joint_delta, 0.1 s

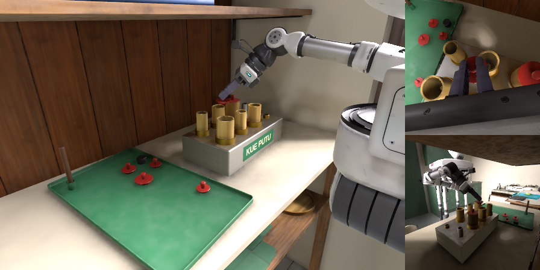R joints 85 105 -80 95 132 -60 143, 772 -183 210, 50 50 -70, 71 -71 0, 12. Torso joints 529. Base. Camera 154 345 420, 75 -53 -40, -59 -81 -3

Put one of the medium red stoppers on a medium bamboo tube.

R500499498499500501496488
